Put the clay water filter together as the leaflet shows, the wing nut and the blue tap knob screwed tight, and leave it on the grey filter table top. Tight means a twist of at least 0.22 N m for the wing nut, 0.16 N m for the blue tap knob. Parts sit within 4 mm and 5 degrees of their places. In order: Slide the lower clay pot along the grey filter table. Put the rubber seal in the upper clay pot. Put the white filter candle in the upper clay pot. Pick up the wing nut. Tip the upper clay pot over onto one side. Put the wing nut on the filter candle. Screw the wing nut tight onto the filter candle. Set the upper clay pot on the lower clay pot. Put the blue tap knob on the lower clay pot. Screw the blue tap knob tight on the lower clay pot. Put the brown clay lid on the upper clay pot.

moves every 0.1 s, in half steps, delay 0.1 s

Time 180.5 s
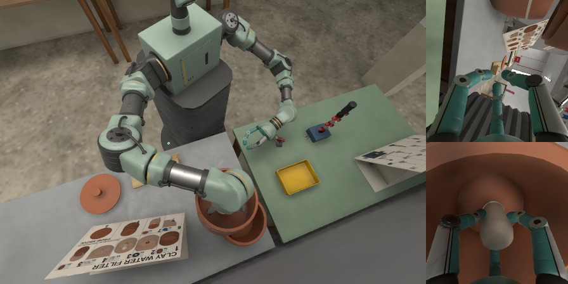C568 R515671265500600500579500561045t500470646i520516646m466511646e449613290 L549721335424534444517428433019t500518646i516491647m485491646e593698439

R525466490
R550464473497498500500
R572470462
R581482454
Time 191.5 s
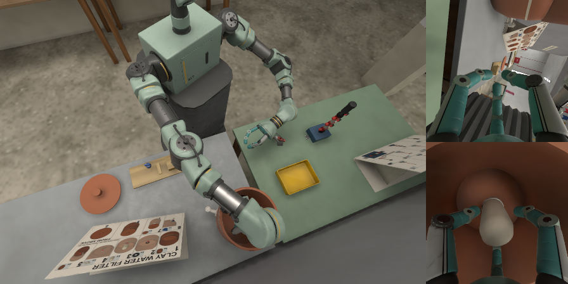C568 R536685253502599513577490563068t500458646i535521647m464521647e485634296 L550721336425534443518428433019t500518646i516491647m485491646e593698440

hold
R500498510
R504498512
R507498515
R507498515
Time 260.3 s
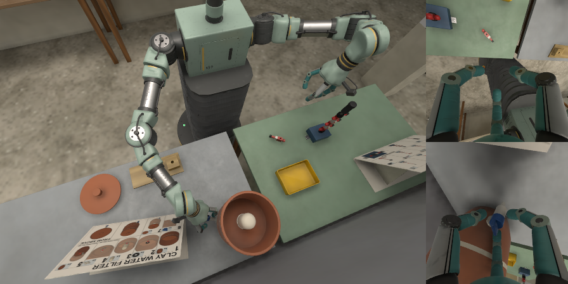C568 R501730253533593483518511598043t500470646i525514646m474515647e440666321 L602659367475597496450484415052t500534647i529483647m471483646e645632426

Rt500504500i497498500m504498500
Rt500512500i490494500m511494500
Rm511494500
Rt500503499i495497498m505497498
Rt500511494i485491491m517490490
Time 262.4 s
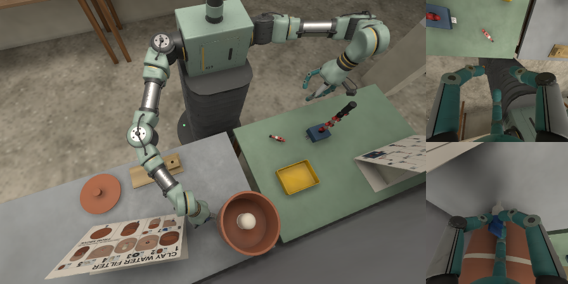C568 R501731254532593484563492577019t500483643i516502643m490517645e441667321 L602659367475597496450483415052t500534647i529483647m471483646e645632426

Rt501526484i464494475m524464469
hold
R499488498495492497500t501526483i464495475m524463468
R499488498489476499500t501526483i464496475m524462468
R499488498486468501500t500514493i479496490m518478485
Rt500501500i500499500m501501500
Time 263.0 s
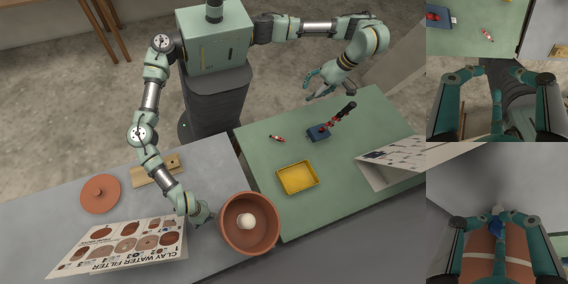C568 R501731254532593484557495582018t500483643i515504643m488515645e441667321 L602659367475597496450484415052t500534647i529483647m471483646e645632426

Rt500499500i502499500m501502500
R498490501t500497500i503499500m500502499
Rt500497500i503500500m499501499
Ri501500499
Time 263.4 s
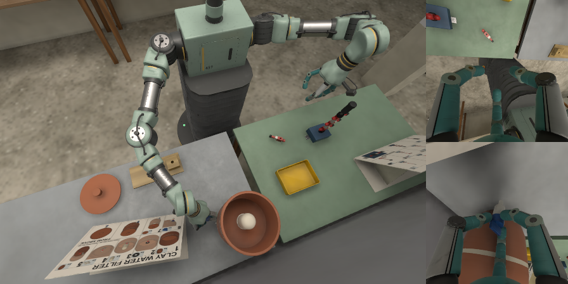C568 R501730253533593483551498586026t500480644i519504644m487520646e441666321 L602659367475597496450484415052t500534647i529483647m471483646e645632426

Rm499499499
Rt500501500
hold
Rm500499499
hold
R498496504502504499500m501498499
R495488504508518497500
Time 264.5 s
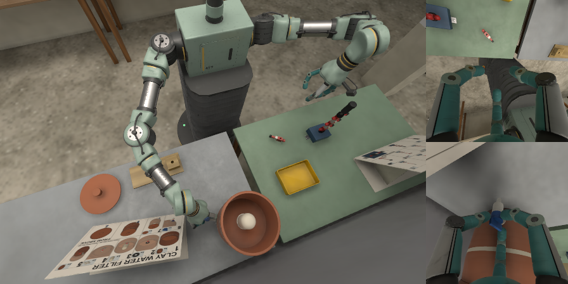C568 R500726254533593483567489574030t500478645i520504643m484521645e439665321 L602659367475597496450484415052t500534647i529483647m471483646e645632426

R480454510505514496500t500501499i501501500m501496499
R492476506t500497502i502505502m495498501
Rt500495503i503507503m493498502
Rt500494503i503507503m493498502
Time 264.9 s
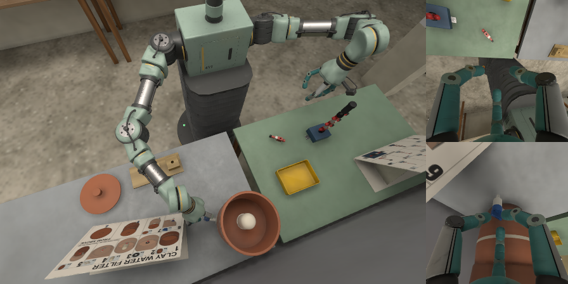C568 R497719255533593483573486567028t500479644i520507644m484517645e434662321 L601659367475597496450483415052t500534647i529483647m471483646e645632426

R500498503m495498501
Ri501503501
Rt500499500m498499500
Rt500499500i501501500
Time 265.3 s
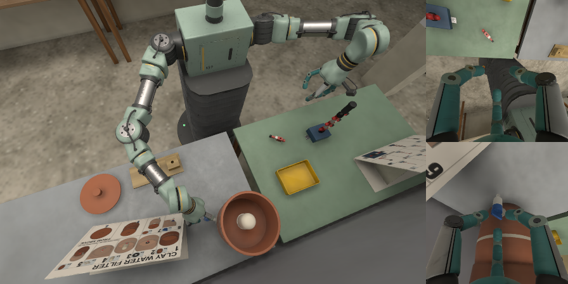C568 R497719255533593483573486567036t500474646i523513646m478514646e434661321 L602659367475597496450484415052t500534647i529483647m471483646e645632426

hold
hold
R500500503
hold
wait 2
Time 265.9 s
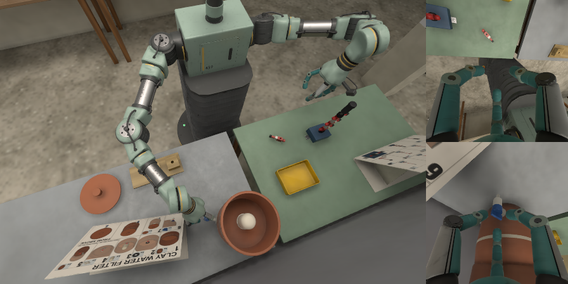C568 R497719255533593483573486567038t500473646i523513646m477514646e434662321 L602659367475597496450484415052t500534647i529483647m471483646e645632426

R485484507504512499500t500495500i504502500m496502500
R470470511510524500500t500493500i506504500m494503500
R437460517517544499500
R408458522522558498500
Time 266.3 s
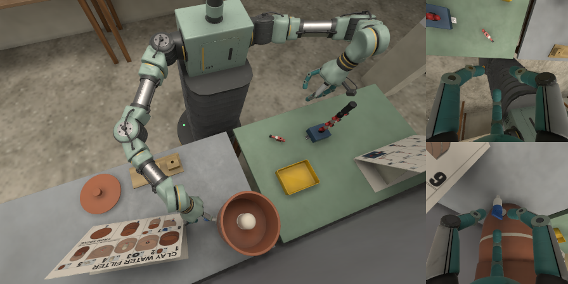C568 R494717256532593483578484560047t500468646i527516646m473516646e432661321 L602659367475597496450484415052t500534647i529483647m471483646e645632426

R382464524524568499500
R370470526527570499500
R367480528527570499500
R366486526526570500500
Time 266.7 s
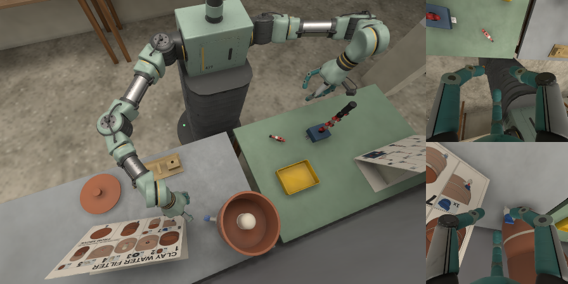C568 R475711260527595485594477524052t500466646i529517646m471517646e420657325 L601659367475597496450483415052t500534647i529483647m471483646e645632426

R366492526521570501500
R366494526521570501500
R366498526518568501500
R366500526518568501500
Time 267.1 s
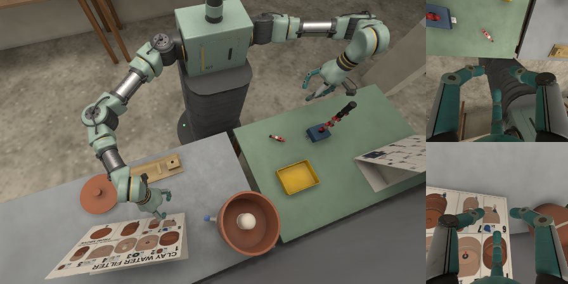C568 R453710264521597488595477481052t500466646i529517646m471517646e406655332 L601659367475597496450484415052t500534647i529483647m471483646e645632426

R367504528517568502500
R367506528518568504500
R367508528517570505500
R367510528515570503500
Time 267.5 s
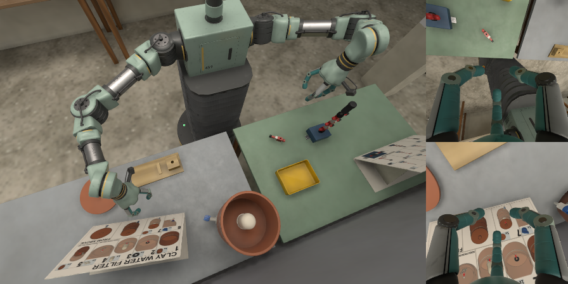C568 R430711268516598490580481443052t500466646i529517646m471517646e396655339 L601659367475597496450484415052t500534647i529483647m471483646e645632426

R367514528514570505500
R368516530512570506500
R368520530511570507500
R370522528509572505500
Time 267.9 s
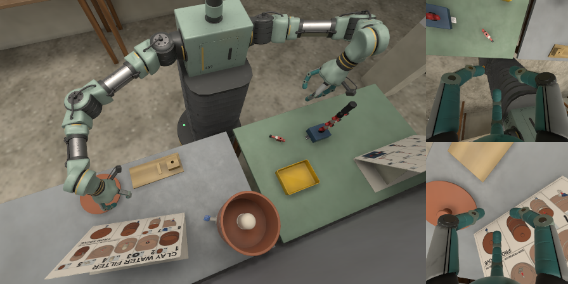C568 R407714273510599493551489414052t500466646i529517646m471517646e389655346 L601659367475597496450484415052t500534647i529483647m471483646e645632426

R371528530509572505500
R374534528508574507500
R380542528506574508500
R393550526506574508500
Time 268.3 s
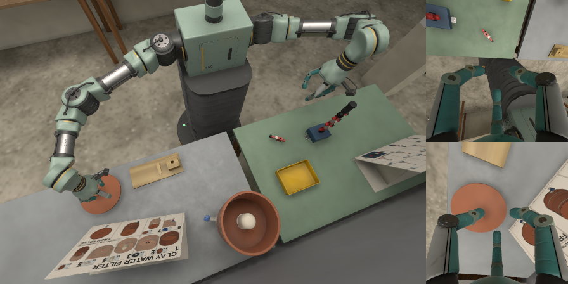C568 R385720277504600495511495401052t500466646i529517646m471517646e385656351 L601659367475597496450484415052t500534647i529483647m471483646e645632426

R421550519505562506500
R451546513503546508500
R479528506501526504500
hold
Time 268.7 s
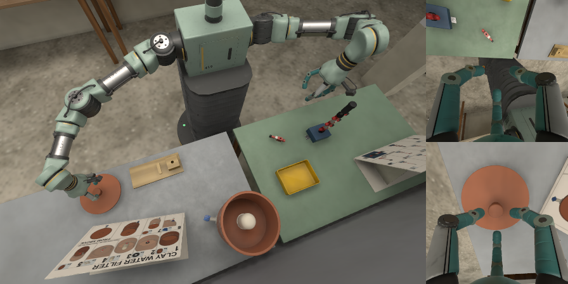C568 R372729280499600498476498403052t500466646i529517646m471517646e385659351 L601659367475597496450484415052t500534647i529483647m471483646e645632426

hold
hold
hold
hold
hold
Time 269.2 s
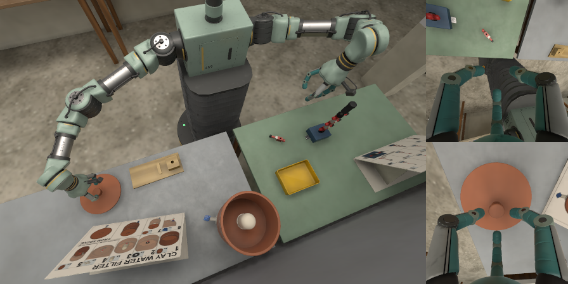C568 R371730280499600498474497404052t500466646i529517646m471517646e385660351 L601659367475597496450484415052t500534647i529483647m471483646e645632426

R504496502
hold
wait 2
R501510504
R502526506
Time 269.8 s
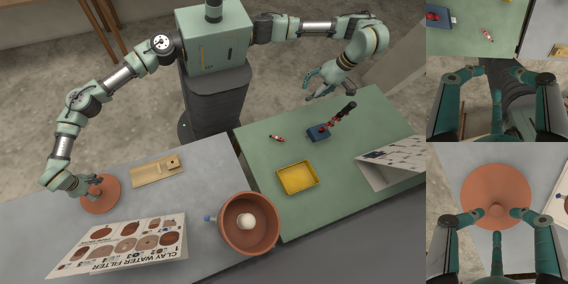C568 R372729280499600498474497404052t500466646i529517646m471517646e385660351 L601659367475597496450484415052t500534647i529483647m471483646e645632426

R502544506
R501550504t500504500i497498500m503498500
R501548502t500505500i496497500m504498500
R501538502
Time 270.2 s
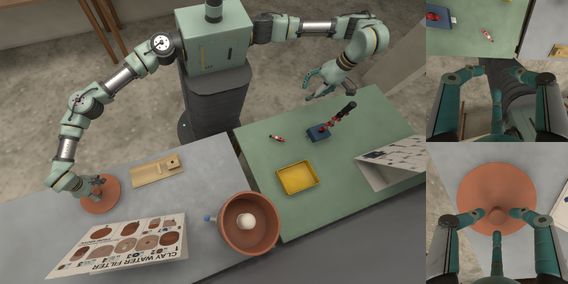C568 R372737281499600498474497404049t500468646i528517646m472516646e386663350 L601659367475597496450484415052t500534647i529483647m471483646e645632426

R501522502t500505500i496498500m504498500
Rt500504500i496498500m504498500
Rt500504500i496498500m504498500
Rt500504500i496498500m504498500
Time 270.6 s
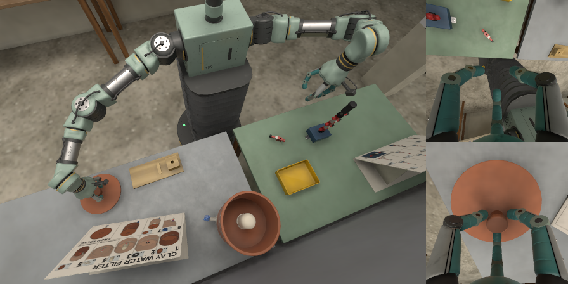C568 R372741280499600498474497404038t500474646i524514646m477514646e387665349 L601659367475597496450484415052t500534647i529483647m471483646e645632426

Rt500504500i496498500m504498500
Rt500504500i496498500m504498500
Rt500499500i496497500m500499500
Rt500504499i495497498m504497498
Rt500512495i486492493m514491493
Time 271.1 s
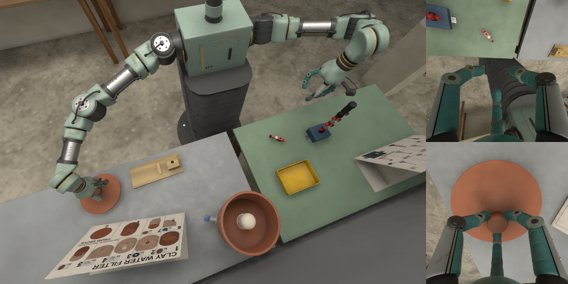C568 R372741280499600498474497404031t500477647i520511647m479512647e387666349 L601659367475597496450484415052t500534647i529483647m471483646e645632426

Rt500520491i477487486m524486486
Rt500520490i475486484m525486485
hold
Ri477487485
hold
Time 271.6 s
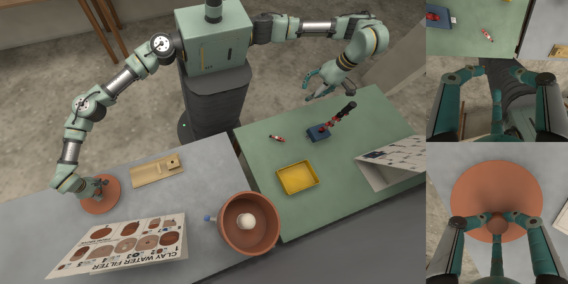C568 R372742280499600498474497404022t500481645i517510645m483510645e387666349 L601659367475597496450484415052t500534647i529483647m471483646e645632426

hold
hold
R502488503
R504486505
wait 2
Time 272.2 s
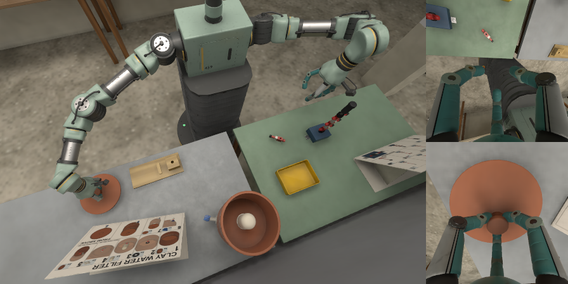C568 R372741280499600498474497404022t500482645i517510645m483510645e387666349 L601659367475597496450484415052t500534647i529483647m471483646e645632426

hold
hold
R500478503
R501466504
R501444504
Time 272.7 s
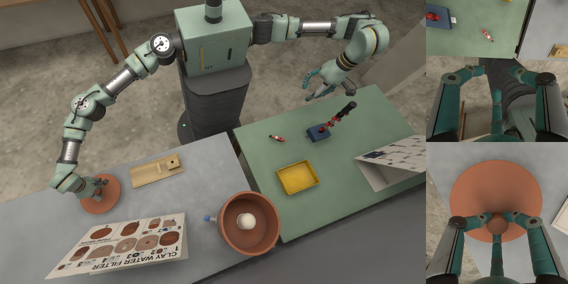C568 R372741280499600498474497404022t500482645i517510645m483510645e387665350 L601659367475597496450484415052t500534647i529483647m471483646e645632426

R504422505
R507400502500498500500m524488485
R511384501500494500500
R515370503500490500500
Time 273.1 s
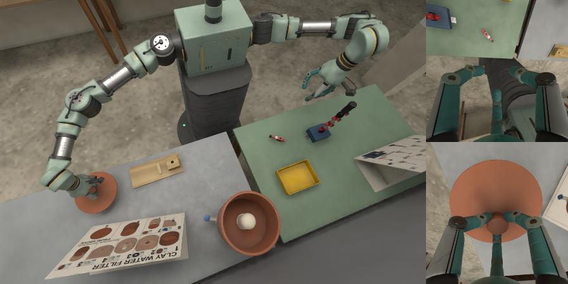C568 R372729281499600498474497403022t500482645i517510645m483510645e384660351 L601659367475597496450484415052t500534647i529483647m471483646e645632426

R521358504500488500500
R524350504502486499500
R527348505503486500500
R528348506503486500500
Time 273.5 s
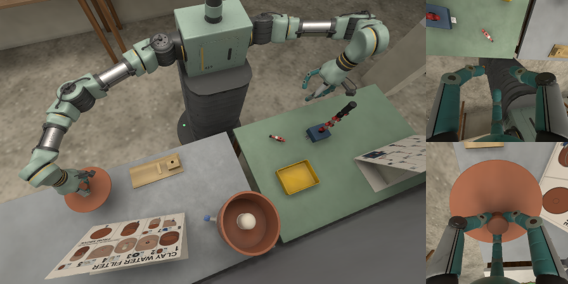C568 R375706281499600498481498402022t500482645i517510645m483510645e382652353 L601659367475597496450484415052t500534647i529483647m471483646e645632426

R531348507501486502500
R529348508500486500500
R530348509500484500500e528418481
R531350511502484499500e535406486
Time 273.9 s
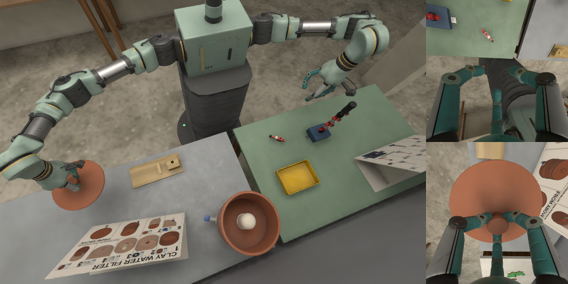C568 R379682281499600498489498401022t500482645i517510645m483510645e384642351 L601659367475597496450484415052t500534647i529483647m471483646e645632426

R533350513503482500500e543392487
R534352514503482500500e549388492
R532358518500482500500e551392493
R528380519500484500500e546414497
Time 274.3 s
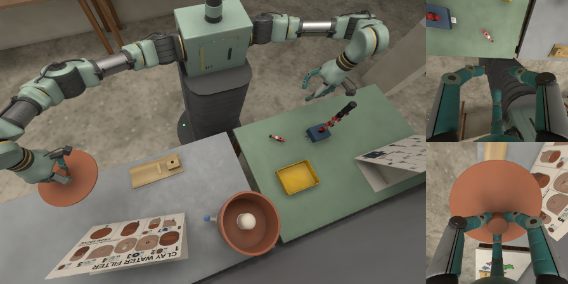C568 R384659283500600500499500400022t500482645i517510645m483510645e389626350 L601659367475597496450484415052t500534647i529483647m471483646e645632426

R522410518500488500500e539438498
R514446512500492500500e526464495
R508472507e518484494
Re511494494
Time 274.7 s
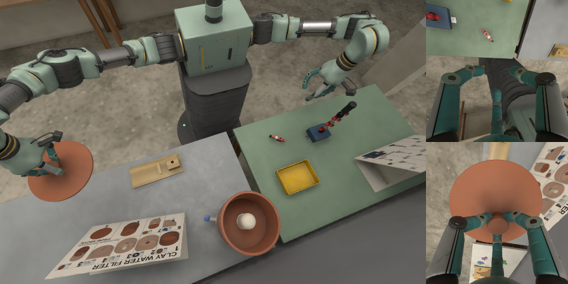C568 R387646285500600499506499400022t500482645i517510645m483510645e394614350 L601659367475597496450484415052t500534647i529483647m471483646e645632426

hold
hold
hold
hold
hold
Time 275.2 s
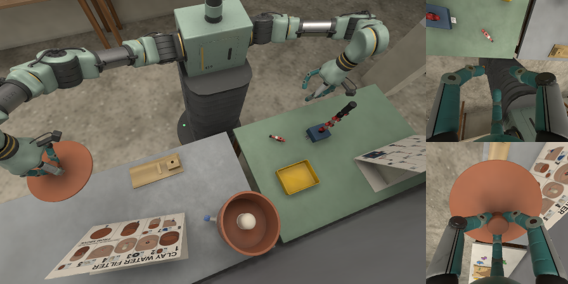C568 R387646285500600499507499400022t500482645i517510645m483510645e395614350 L601659367475597496450484415052t500534647i529483647m471483646e645632426

R503496508
R503498508
hold
Rt500516492i477488486m524488485
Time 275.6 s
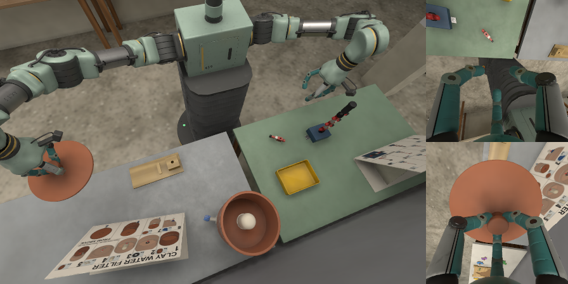C568 R387646285500600499506499400022t500482645i517510645m483510645e394614350 L601659367475597496450484415052t500534647i529483647m471483646e645632426

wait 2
B500500502
R504492505 B500500509
B501501521
B502502534
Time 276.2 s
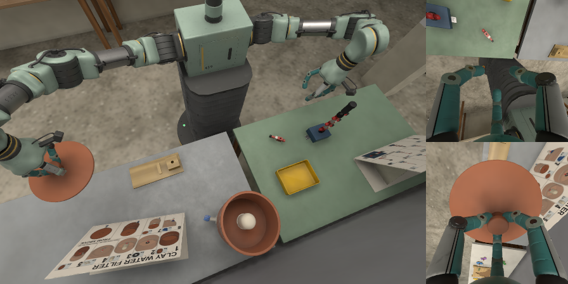C568 R389646284500600499507499400022t500482645i517510645m483511645e395615350 L602659368475597496451484414052t500534647i529483647m471483646e645632427

B502502545
B502502555
B503503564
B503503572
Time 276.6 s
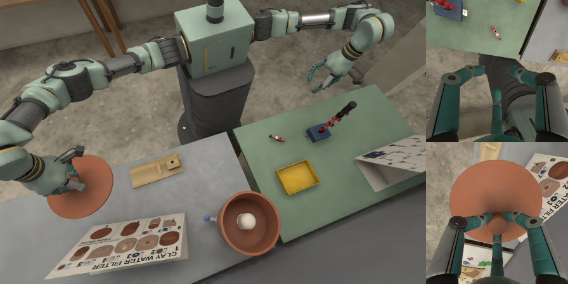C568 R409646271500600499519499402022t500482645i517510645m483511645e407615337 L610659379476597493461484409052t500534647i529483647m471483646e646632444

B503503577
B503503581
B504504583
Ri476489485 B504504584
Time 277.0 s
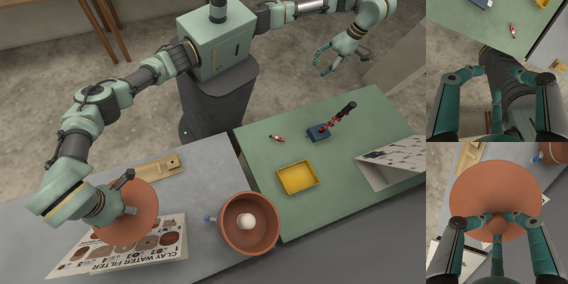C568 R447646254500600500539499408022t500482645i517510645m483511645e431615318 L621659402478597488481484403052t500534647i529483647m471483646e643632473

B504504582
B503503579
B503503573
B503503566
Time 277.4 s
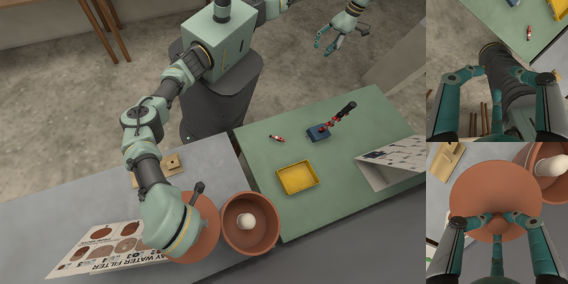C568 R493646246500600500560500420022t500482645i516510645m483511645e462615304 L628659430481597483504484401052t500534647i529483647m471483646e633632504

B503502557
B502502547
B501501536
B501501524
